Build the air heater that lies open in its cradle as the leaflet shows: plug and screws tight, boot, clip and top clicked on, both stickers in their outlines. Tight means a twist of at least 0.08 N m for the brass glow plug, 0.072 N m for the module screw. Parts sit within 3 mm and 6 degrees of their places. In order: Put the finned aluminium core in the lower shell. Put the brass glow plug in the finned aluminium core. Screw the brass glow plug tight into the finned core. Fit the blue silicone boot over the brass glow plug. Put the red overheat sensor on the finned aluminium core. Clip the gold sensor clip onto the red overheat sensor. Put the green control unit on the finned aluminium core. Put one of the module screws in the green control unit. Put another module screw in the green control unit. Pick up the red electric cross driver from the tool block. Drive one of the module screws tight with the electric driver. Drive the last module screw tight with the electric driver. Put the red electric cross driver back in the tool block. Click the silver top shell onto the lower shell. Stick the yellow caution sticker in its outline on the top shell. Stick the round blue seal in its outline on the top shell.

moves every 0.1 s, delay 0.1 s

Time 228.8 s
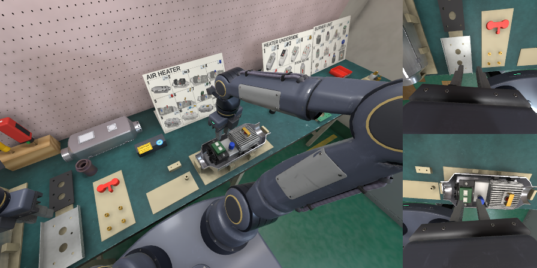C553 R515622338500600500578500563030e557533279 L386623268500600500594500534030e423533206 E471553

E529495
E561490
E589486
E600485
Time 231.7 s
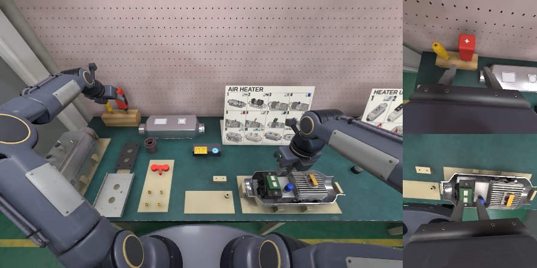C548 R566624314500600500599500517030e574535242 L392616406500579561600499501065e403555292 E500549

L498497508
hold
L500498499501500500500
hold
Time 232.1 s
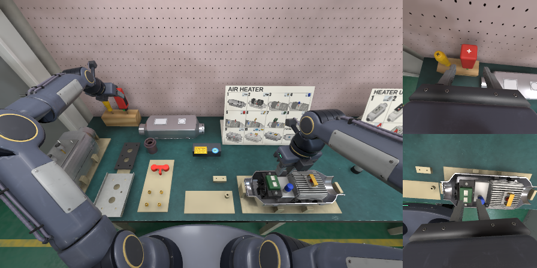C548 R566624314500600500599500517030e574535242 L391615410499577564600500501065e402558295 E500549

hold
L500506507500502500500
L499512515500504500500
L498517519500505500500
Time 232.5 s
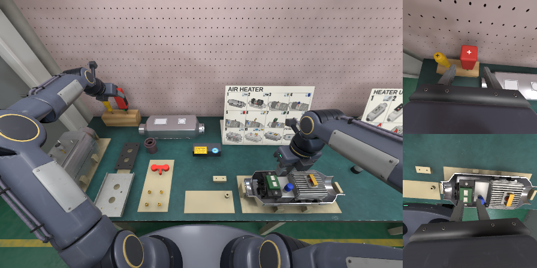C548 R566624314500600500599500517030e573535242 L390617412500577564600500500065e401559296 E500549

L498515518500504500500
L499514515500503500500
L500513513
L501512511
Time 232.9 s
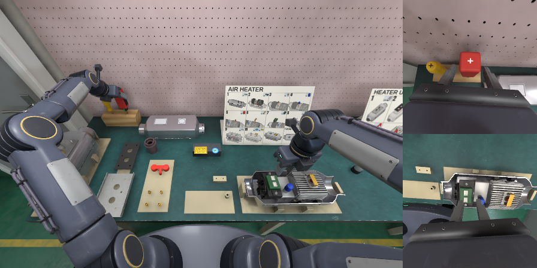C548 R566624314500600500599500517030e574535242 L390623419504577564600500494065e400567304 E500549

L501511509
L500507506
L500503502
L500499500
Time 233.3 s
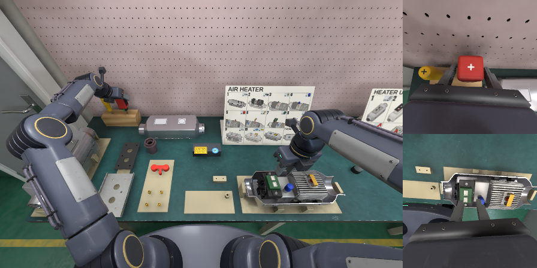C548 R566624314500600500599500517030e574535241 L390628423504577564600500494065e401572308 E500549

hold
L501499499500500500460
L501499499500500500460
L501499499500500500460
hold
L500499499500500500460
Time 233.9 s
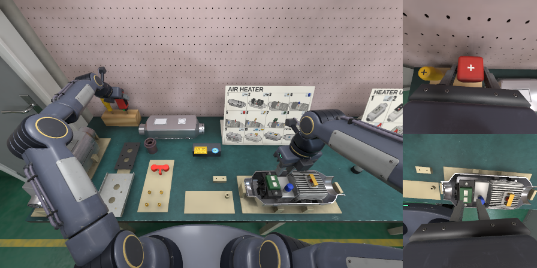C548 R566624314500600500599500517030e574535242 L390628423504577564600500494053e401572308 E500549

L500499499500500500460
L500499499500500500490
L501499499501500500490
L501499499501500500490
hold
